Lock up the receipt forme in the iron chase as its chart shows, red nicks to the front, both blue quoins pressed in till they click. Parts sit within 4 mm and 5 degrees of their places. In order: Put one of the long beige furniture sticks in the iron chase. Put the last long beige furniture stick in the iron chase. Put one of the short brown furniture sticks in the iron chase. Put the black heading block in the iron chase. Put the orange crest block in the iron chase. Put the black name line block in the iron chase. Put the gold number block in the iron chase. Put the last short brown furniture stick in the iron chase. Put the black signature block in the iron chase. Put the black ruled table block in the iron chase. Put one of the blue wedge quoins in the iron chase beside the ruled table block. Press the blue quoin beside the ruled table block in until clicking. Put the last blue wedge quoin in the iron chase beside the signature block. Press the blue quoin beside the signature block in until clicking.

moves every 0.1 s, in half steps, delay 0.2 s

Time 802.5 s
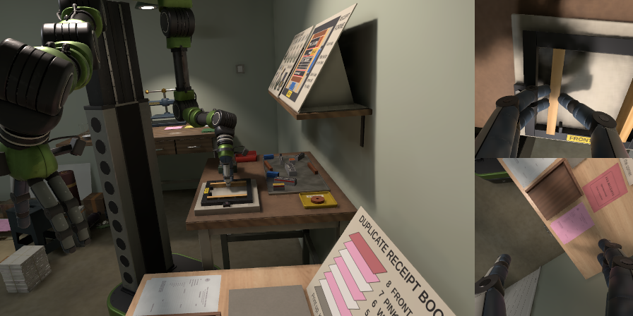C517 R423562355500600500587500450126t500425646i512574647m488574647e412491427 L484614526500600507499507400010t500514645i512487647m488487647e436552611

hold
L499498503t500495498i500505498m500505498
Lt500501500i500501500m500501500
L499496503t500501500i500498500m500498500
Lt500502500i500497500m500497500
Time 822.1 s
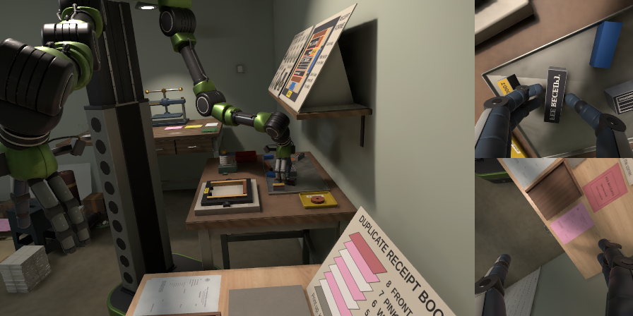C517 R423562355500600500587500450126t500425646i512574647m488574647e411491427 L540618538498600496548504588030t500524645i512477647m488477647e469543581

Lt500495500i500505500m500505500
Lt500501500i500505500m500505500
Lt500496499i500503499m500503499
Lt500489496i500508497m500508497
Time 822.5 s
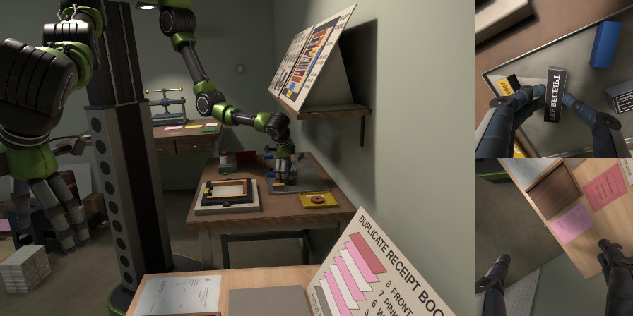C517 R423562355500600500587500450126t500425646i512574647m488574647e411491427 L540617538498600496548504588023t500522646i512481647m488481647e469543581

Lt500481492i500512495m500513495
L497494503501502496500t500479491i500514494m500514494
L494486502499506490500i500514495m500514495
L487468498499512484500m500515494
L477448495497520478500
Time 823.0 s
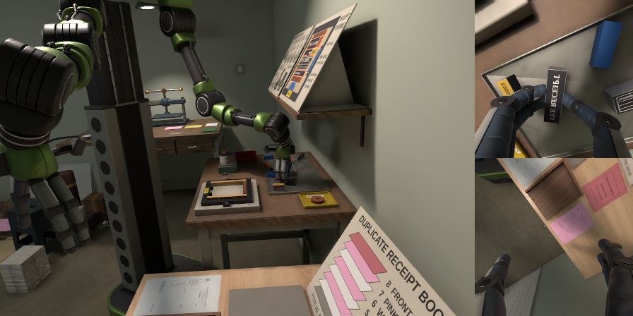C517 R424562355500600500587500450126t500425646i512574647m488574647e411491427 L540617538501600497549503587020t500519645i512482646m488482647e467544581

L453430485500532479500
L425418475500546487500
L396424463503560497500
L377442457506568506500
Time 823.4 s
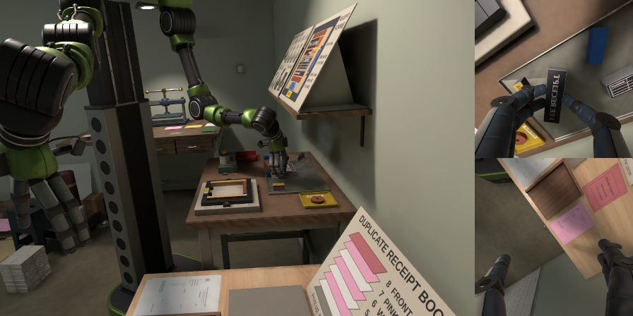C517 R423562355500600500587500450126t500425646i512574647m488574647e411491427 L533607535511599495564497577020t500519645i512482646m488482647e456549588

L365466452507574510500
L362482449504576513500
L365494452502574512500
L377504457502570512500
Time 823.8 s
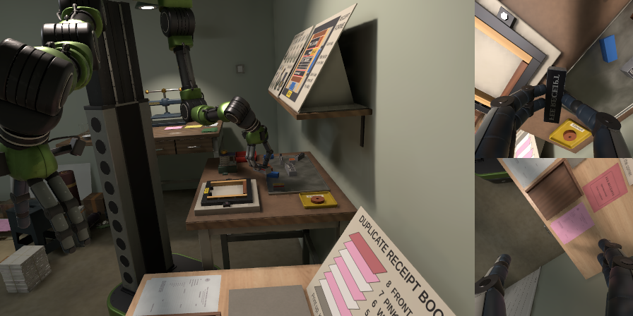C517 R423562355500600500587500450126t500425646i512574647m488574647e412491427 L510599526505600495591498542020t500519645i512482646m488482647e446551595

L399518465503558510500
L429532474507544508500
L460534485506528505500
L481522493503516503500
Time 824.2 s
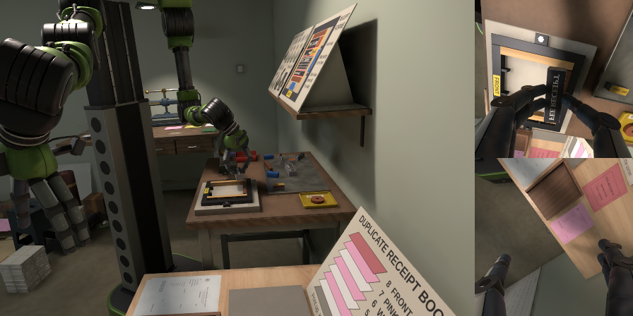C517 R423562355500600500587500450126t500425646i512574647m488574647e412491427 L491602519498600498600502506020t500519645i512482646m488482647e442552600

L496506499501506502500
L499498503
hold
Lt500482493i500515494
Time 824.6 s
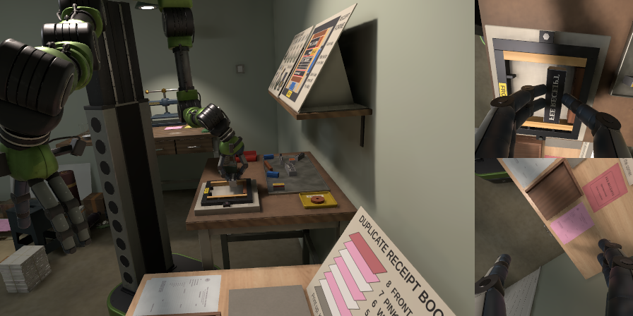C517 R423562355500600500587500450126t500425646i512574647m488574647e412491427 L489605518496600500600504499020t500519645i512482646m488482647e442552599

L501504502
L501516502503498501500
L501526502503496503500
L501530502
L501526502
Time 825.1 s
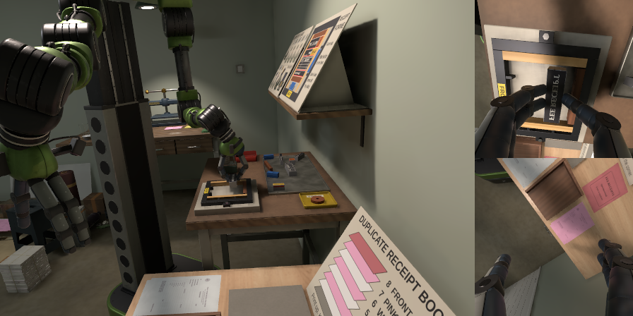C517 R423562355500600500587500450126t500425646i512574647m488574647e412491427 L489607518496600501600504500020t500519645i512482646m488482647e442552599

L501518502
L499508503
L499502503
hold
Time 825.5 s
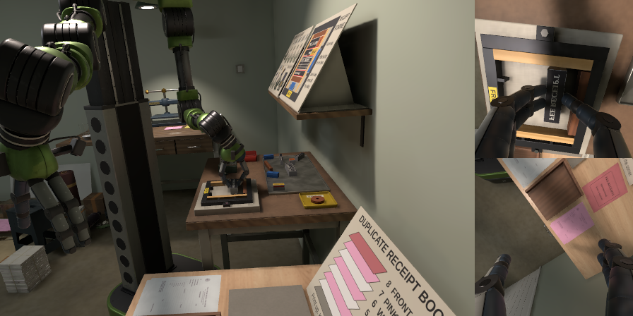C517 R423562355500600500587500450126t500425646i512574647m488574647e412491427 L489612518495600501600505501020t500519645i512482646m488482647e443551598

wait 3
L499500504t500491497i500508497m500508497
L499498503t500499500i500501500m500501500
Lt500502500i500498500m500499500
Lt500503500i500497500m500497500
hold
hold
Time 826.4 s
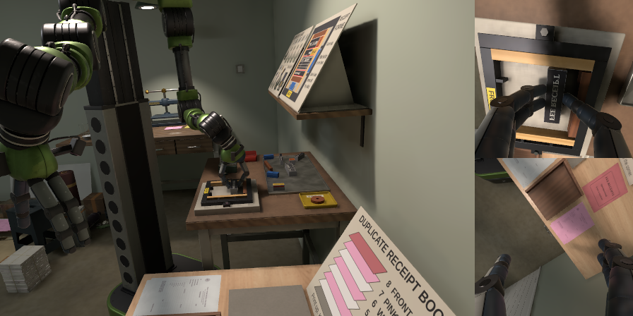C517 R423562355500600500587500450126t500425646i512574647m488574647e412491427 L489612518495600501600505501025t500522645i512480647m488480647e443551598

hold
Li500498500m500498500
Lt500501500
hold
L499496503499502490500
L495496504498504473500
L490496503496504461500
L490496503498502459500
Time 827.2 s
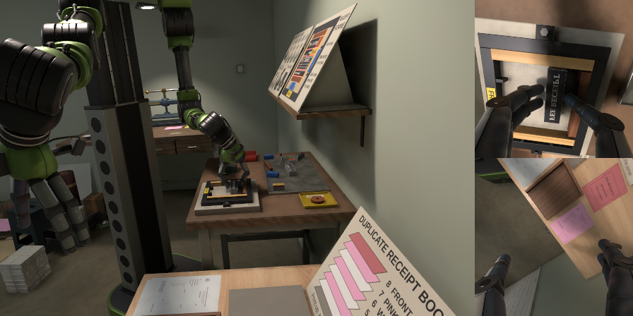C517 R423562355500600500587500450126t500425646i512574647m488574647e412491427 L490612518498600501600502501029t500524645i512477647m488477647e442552599

L499496503498500467500
L511498503
L523500501
L530500501
